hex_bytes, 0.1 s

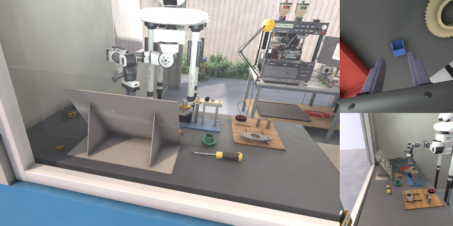R -199 449 1091, 0 100 0, -67 0 74, 38. Base. Camera 517, 2 43 90, 100 -4 0

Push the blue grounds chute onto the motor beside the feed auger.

8067FF82B8058017EAA6F800800800
